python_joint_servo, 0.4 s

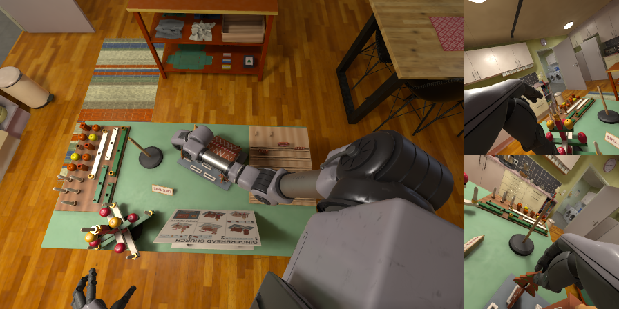R joints 14 -2 70 8 -42 -11, 578 -227 157, 10 6 -99, 99 13 11, 1, tips 15 38 125, 21 55 125, 5 53 126, -12 42 56, -28 39 51. L joints -29 5 140 13 -43 10, 394 238 394, 50 -28 -82, -87 -9 -49, 96, tips 15 12 123, 26 -105 124, 5 -106 125, -16 -106 122, -40 -102 103. Torso joints 714. Base. Head -59 69. Camera 189 -48 1001, 19 -31 -93, -85 -52 0
right.servo_j([0.249, -0.035, 1.222, 0.146, -0.734, -0.189])
right.gripper.move(0.001)
right.move_thumb(0.015, 0.038, 0.125)
right.move_index(0.021, 0.055, 0.125)
right.move_middle(0.005, 0.053, 0.126)
right.move_ring(-0.012, 0.042, 0.056)
right.move_little(-0.028, 0.039, 0.051)
left.servo_j([-0.499, 0.096, 2.451, 0.228, -0.755, 0.175])
left.gripper.move(0.096)
left.move_thumb(0.015, 0.012, 0.123)
left.move_index(0.026, -0.105, 0.124)
left.move_middle(0.005, -0.106, 0.125)
left.move_ring(-0.016, -0.106, 0.122)
left.move_little(-0.040, -0.102, 0.103)
torso.move(0.714)
base.move(0.000, 0.000, 0.000)
head.move(-1.023, 1.202)

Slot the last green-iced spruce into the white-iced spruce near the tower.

right.servo_j([0.264, -0.034, 1.148, 0.157, -0.675, -0.203])
right.gripper.move(0.000)
right.move_thumb(0.016, 0.052, 0.120)
right.move_index(0.020, 0.048, 0.123)
right.move_middle(0.005, 0.046, 0.123)
right.move_ring(-0.012, 0.043, 0.055)
right.move_little(-0.028, 0.040, 0.050)
head.move(-1.021, 1.201)
